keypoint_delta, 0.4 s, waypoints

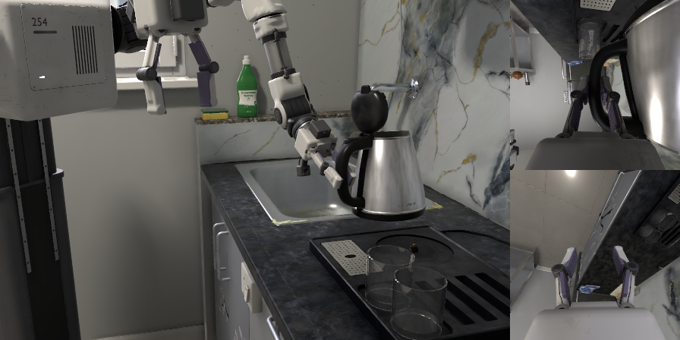R -89 80 601, 9 99 -6, 77 -3 64, 61. L 169 276 921, 39 48 -78, 91 -7 41, 20. Camera 470, 0 27 96, 100 1 0

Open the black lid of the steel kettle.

R500500501503499502496499496 L546551572549503559595501562
